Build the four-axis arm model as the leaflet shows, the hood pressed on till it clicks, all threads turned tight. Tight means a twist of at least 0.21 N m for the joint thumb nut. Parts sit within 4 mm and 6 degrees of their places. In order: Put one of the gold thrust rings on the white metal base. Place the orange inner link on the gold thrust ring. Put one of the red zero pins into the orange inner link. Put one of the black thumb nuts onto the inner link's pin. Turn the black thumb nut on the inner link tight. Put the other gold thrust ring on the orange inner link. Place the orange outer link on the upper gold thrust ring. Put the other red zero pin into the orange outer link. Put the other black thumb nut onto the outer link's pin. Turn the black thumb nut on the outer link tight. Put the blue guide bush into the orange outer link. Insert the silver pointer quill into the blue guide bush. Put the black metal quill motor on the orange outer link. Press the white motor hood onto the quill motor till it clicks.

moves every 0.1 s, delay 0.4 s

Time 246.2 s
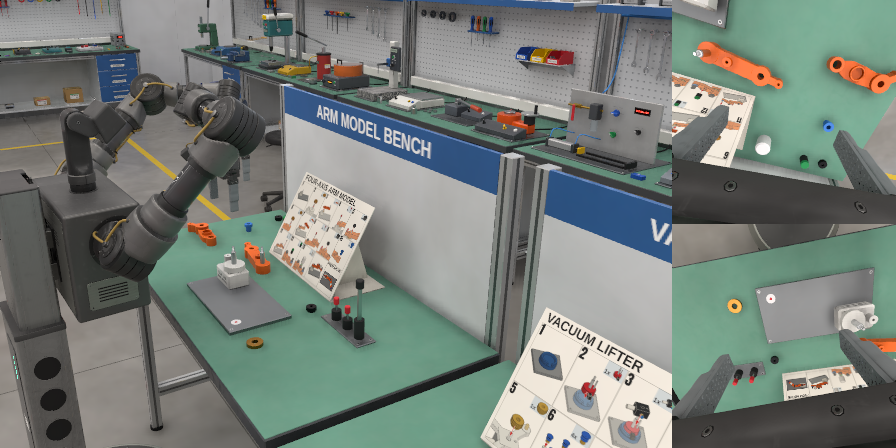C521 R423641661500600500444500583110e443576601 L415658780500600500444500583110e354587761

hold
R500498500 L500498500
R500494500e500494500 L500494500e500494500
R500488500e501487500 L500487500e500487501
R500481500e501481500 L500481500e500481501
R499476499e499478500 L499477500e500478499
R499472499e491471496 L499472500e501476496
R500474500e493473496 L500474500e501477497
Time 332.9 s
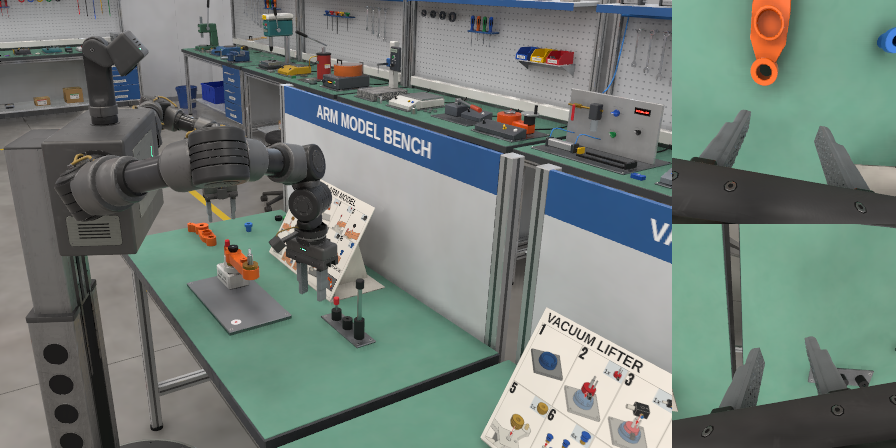C521 R482666581500600500425500566044e445575537 L395701792500600500593500537068e343610806

L490517512
L497513503501499500500
L500506500
hold
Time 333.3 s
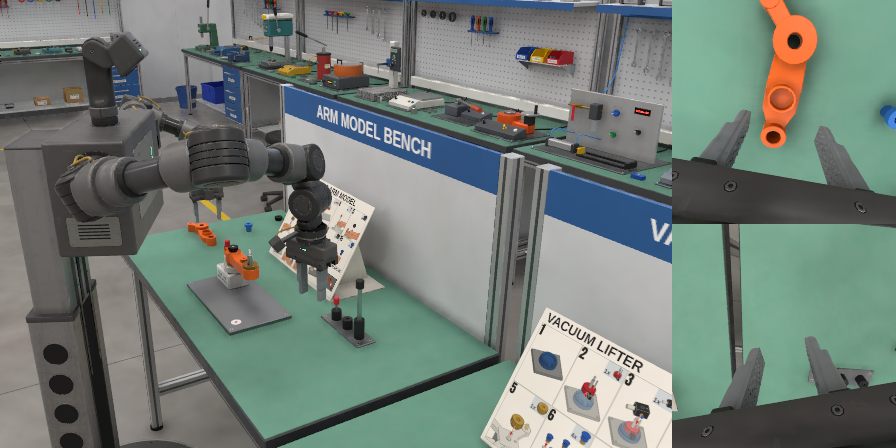C521 R482665581500600500425500566044e445576537 L381707807500600499591500542068e328609803

hold
hold
hold
L500507500
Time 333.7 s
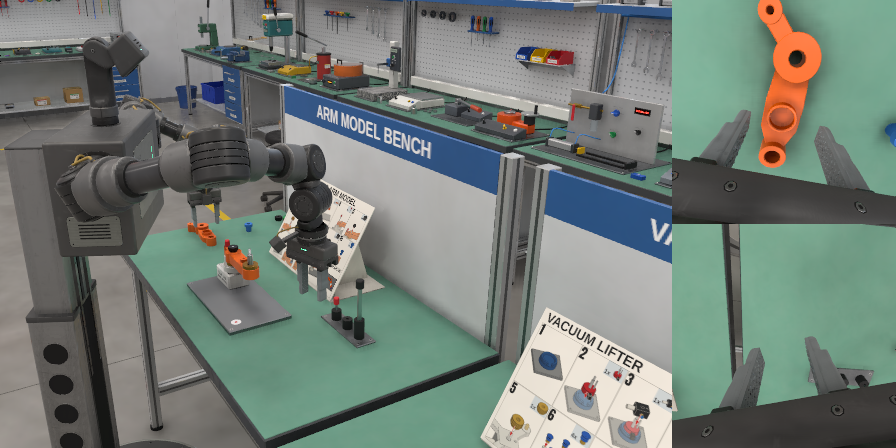C521 R483666581500600500425500566044e445576537 L379711809500600500590500543068e328610802

L500515499
L499523499
L500526499500501500500
L500523499
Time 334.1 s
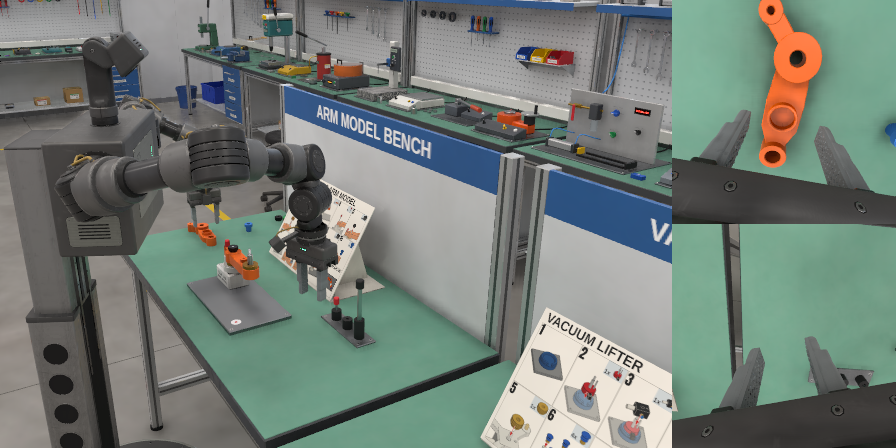C521 R483666581500600500425500566044e445576537 L379712809500600500590500543068e328610802

L500516499
hold
L500502500
hold
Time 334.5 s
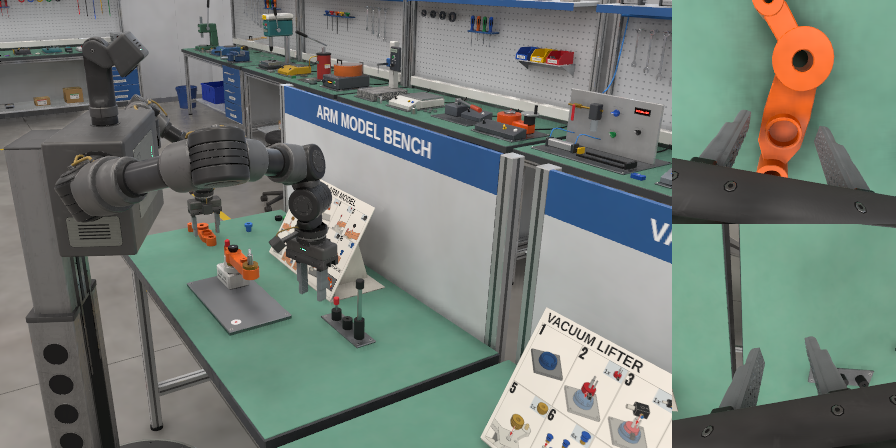C521 R482666581500600500425500566044e445576537 L379721808500600500590500543068e333611804

L500500500499500500460
L500500500499500500460
L500500500500500500460
L500499500501500500460
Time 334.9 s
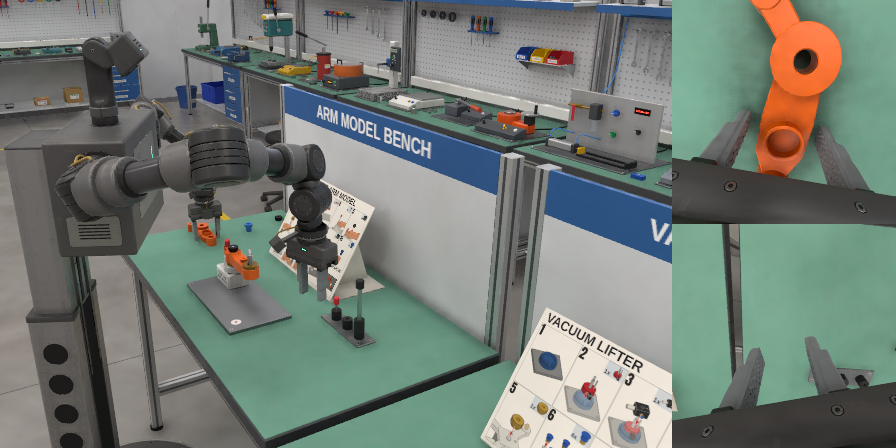C521 R483666581500600500425500566044e445576537 L379724808500600500591500543068e336611805

L500499500500500500490
L500500500500500500490
L500500500500500500490
hold
